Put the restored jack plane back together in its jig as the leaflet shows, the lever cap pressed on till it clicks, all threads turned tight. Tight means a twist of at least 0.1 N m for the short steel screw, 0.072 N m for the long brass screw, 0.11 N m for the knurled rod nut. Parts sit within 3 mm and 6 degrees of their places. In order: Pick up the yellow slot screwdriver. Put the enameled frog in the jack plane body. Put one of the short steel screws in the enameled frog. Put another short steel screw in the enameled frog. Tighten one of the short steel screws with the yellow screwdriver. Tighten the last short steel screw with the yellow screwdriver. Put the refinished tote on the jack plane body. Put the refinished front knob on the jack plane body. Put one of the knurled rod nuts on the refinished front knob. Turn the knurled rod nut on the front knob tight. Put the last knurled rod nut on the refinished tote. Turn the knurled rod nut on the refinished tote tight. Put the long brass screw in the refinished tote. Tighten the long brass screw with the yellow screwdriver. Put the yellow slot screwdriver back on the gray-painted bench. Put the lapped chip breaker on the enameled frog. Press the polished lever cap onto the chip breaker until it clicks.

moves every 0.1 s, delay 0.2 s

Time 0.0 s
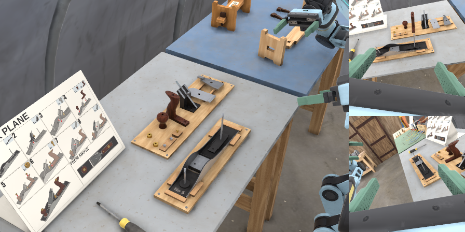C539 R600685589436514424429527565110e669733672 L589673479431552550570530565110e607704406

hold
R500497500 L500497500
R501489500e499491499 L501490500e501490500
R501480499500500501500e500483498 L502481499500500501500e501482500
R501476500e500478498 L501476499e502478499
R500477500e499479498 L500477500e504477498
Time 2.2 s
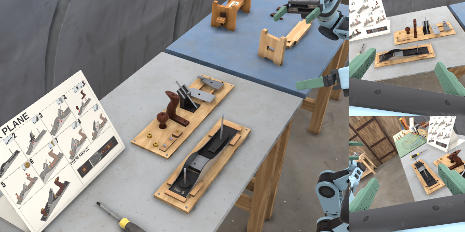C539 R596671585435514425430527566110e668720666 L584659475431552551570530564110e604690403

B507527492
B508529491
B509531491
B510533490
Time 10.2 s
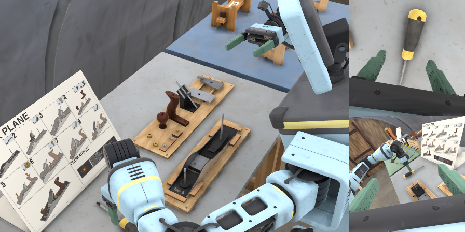C539 R549671536423514438442527577110e633720602 L466743439500600499433499426069e505690373

L499518499
L500519500
L500518500
L500514500
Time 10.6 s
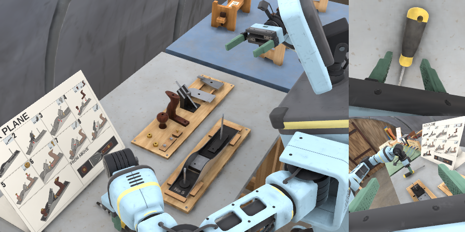C539 R549671536423514438442527577110e633720602 L466751438500600499434499425052e506692373

L500508500
hold
hold
L500500500500500500460
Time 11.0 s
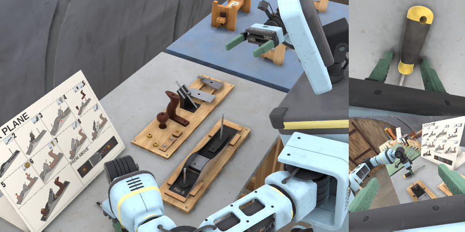C539 R549671536423514438442527577110e633720602 L466756438500600499434499425052e506694373

L500500500500500500460
L500500500500500499460
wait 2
L500500500500500501461
hold
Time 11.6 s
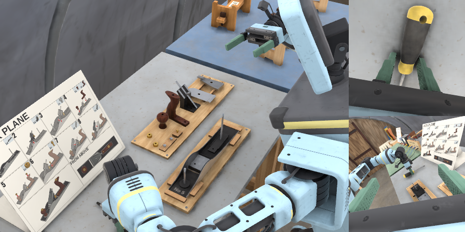C539 R549671536423514438442527577110e633720602 L466756438501600499434500425032e505694374

hold
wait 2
L500491500
L500481500
L500467502501499500500
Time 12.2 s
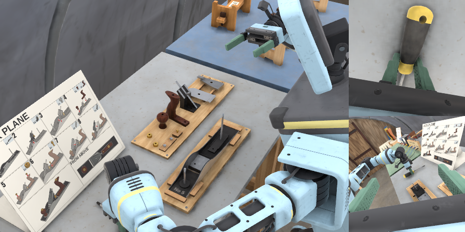C539 R549671536423514438442527577110e633720602 L466756438500600499434499425026e506694373

L500457506501497499500
L502458520503491499500e492487512
R499500501501500500500 L504465536506484498500
R495502502506498502500 L506475547508479497500
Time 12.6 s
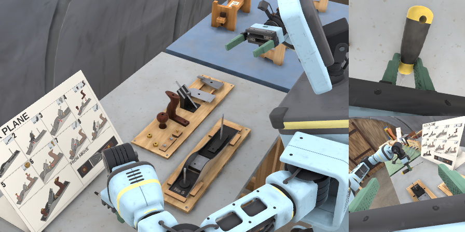C539 R549671535423514438442527577110e633720602 L466743439500600501436501424026e505691374

R490503503512495505500 L507482553509476496500
R483506505521491508500 L510486554509476494500
R477507507528488511500 L513485554510476493500
R475508506532486514500 L515484553509476492500e491495526
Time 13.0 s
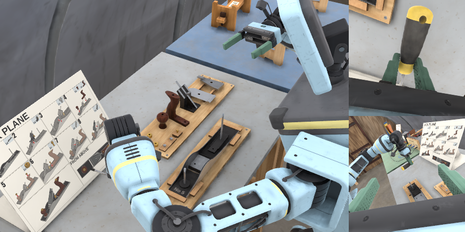C539 R547672536425517436439518577110e630719602 L468731459503599512461512409026e500688384

R475508506533484515500 L518483552508476490500
R477508507533482515500 L521481550508476488500
R479508507531480514500 L522482548507477487500
R481506506530479514500 L524481547506478486500
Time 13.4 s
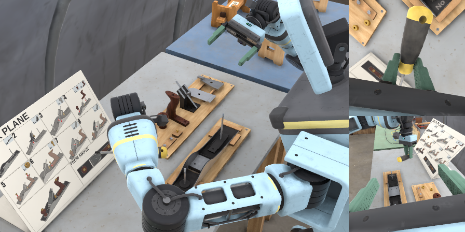C539 R536675539434533433425471560110e618715601 L474724482508596527499527404026e495686396

R482506507529478515496 L527480546505478484500
R484504509529476516500 L529479545504478483500e497494529
R486503510527475515481 L530478543503479482500e498493528
R488501510523477513500 L532478541502480481500e500492526
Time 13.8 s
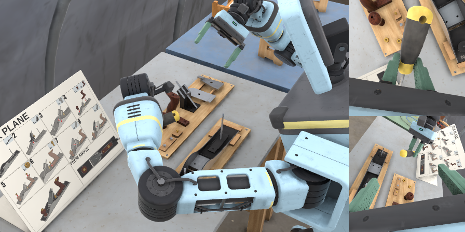C539 R527679541446551433424436513106e606708598 L484716504517590540538532413026e492685409

R490499510520480512474 L534478539501481480500
R493498510517483511500 L534477536500482480500
R495501509513486508479 L533481532499484481500
R496498507511488506500 L525483525499488485500
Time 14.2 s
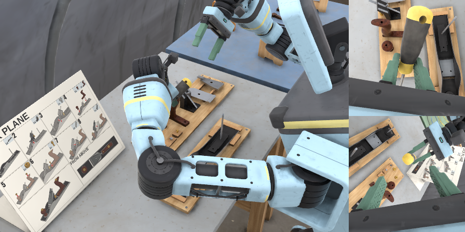C539 R522679545457564436444426464074e597699595 L498705523528582550570519431026e492681422

R497498505509490505500 L516489516500492490500
R498498502505494503500 L508495507500496495500
hold
R500500500
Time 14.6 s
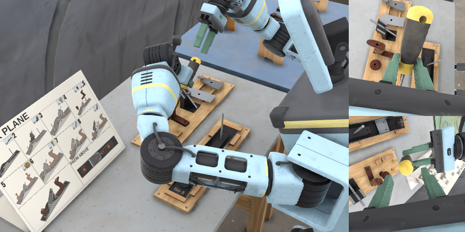C539 R520679549462570440461429442053e594695593 L509699534536575556584501445026e493680430

hold
L500500500
hold
R499503498499501501500
R497508494498502501500
R495513490498502500500
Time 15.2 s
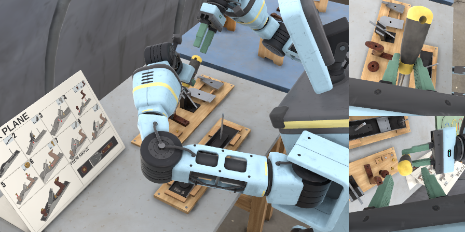C539 R520679549462571440462429440053e594695593 L510698535536574556584500446026e493680431

R493516487498502500500
R491517486498502501500
R491516487498502500500
R492515487499501500500
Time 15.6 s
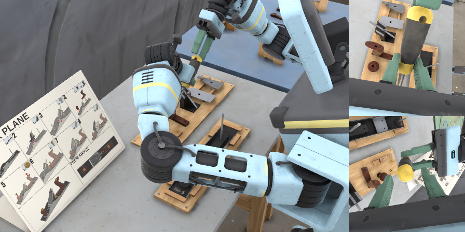C539 R518684545460569439461427443053e594699592 L510698535536575556584500446026e493680431

R493513487
R493513489
R494511491
R495508493
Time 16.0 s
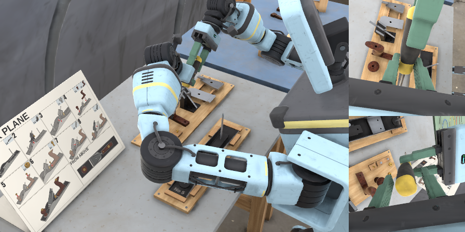C539 R514691539459568439460426445053e593704590 L510698535536575556584500446026e493680431

hold
hold
R501500500500500500460
R500500500500500500460
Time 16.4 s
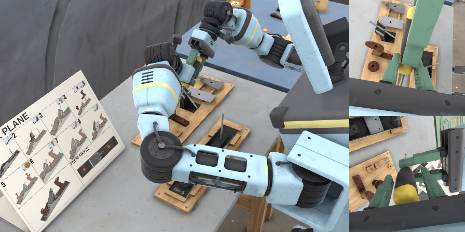C539 R512694536459568439460426445053e591706589 L510698535536575556584500446026e493680431

R500500500500500500460
R500499500500500500469
hold
L500500500
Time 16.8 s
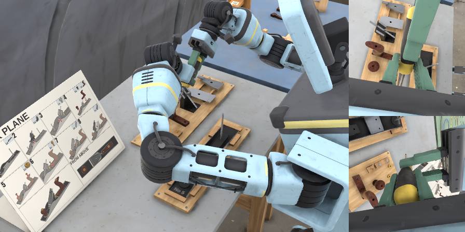C539 R512694536459568439460426445030e592706589 L509698534536575556584500446026e493680431

hold
hold
L500501500500500500528
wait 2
R500500500
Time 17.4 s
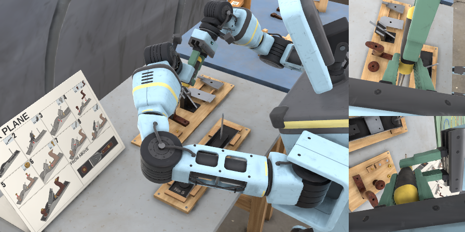C539 R512694536459568439460427445030e591705589 L509698534536574556584500446033e493680431

hold
hold
L498496498
L495490493
L490484485
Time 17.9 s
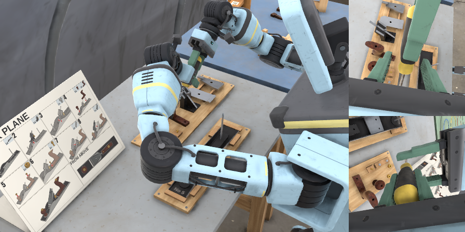C539 R512694536459568439460426445030e591705589 L509698534536574556584500446054e493680431

L484479476
L477481467
L473489460
L471496457e500502463
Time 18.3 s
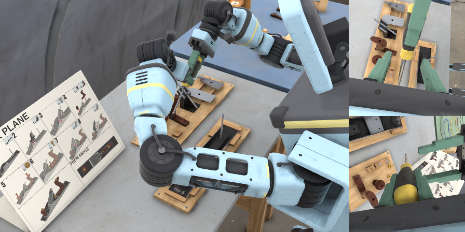C539 R512694536459568439460426445030e591705589 L504691526536574556584500446054e492678426

L472499458e501502467
L478499466e502502474
L484499476
L491500487
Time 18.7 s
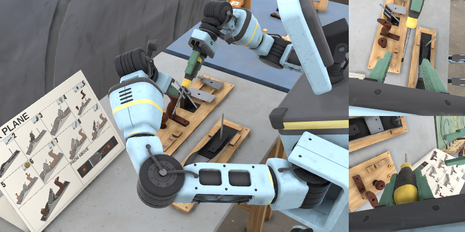C539 R512694536459568439460427445030e591706589 L492689507536574556584500446054e492679411

L496501495
R500500500
hold
hold
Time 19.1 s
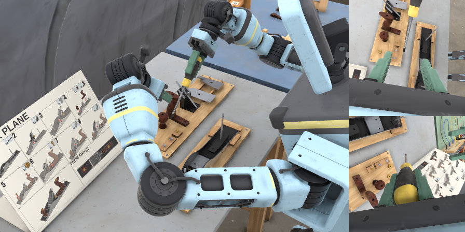C539 R512694536459568439460427445030e591706589 L489689502536574556584500446054e493679406

R506500504497505498500 L503502508500496500500
R514499510494511496500 L506504517500491500500
R524499518490519494500 L512507529499486500500
R531498524486526491500 L516509538499482500503
R534499527483531489500 L518510545500479500500
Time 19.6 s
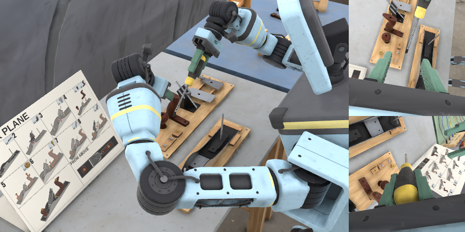C539 R516694539454566440451425455030e595707591 L490690507531574559589499454054e493679407

R534499527482533488500 L518509547500477500503
R533499526482533488500 L518508547500476500500e502483533
R533499526482534488500 L518507547500476501503e504480539
R533500526482534488500e542498510 L518508547500476501500e508479545
